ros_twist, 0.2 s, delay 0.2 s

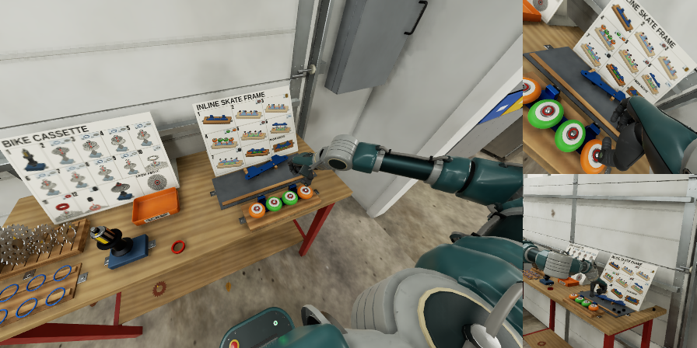R 456 -320 88, 0 0 -100, 99 17 0, 17, tips 17 24 107, 17 70 109, 6 43 75, -10 41 66, -22 39 60. Base. Head -23 48. Camera 125 -36 576, 62 -26 -74, -39 -92 0

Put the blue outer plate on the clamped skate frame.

twist: {linear: {x: 0.000, y: 0.000, z: 0.000}, angular: {x: 0.00, y: 0.00, z: 0.00}}
gripper: {position: 0.093}
thumb: {thumb_x: 0.006, thumb_y: -0.089, thumb_z: 0.001}
index: {index_x: 0.016, index_y: 0.059, index_z: 0.001}
middle: {middle_x: 0.010, middle_y: 0.219, middle_z: 0.083}
ring: {ring_x: 0.000, ring_y: 0.000, ring_z: 0.000}
little: {little_x: 0.000, little_y: 0.000, little_z: 0.000}
cmd_vel: {linear: {x: 0.000, y: 0.000}, angular: {z: 0.00}}
head: {pan: 0.00, tilt: 0.00}
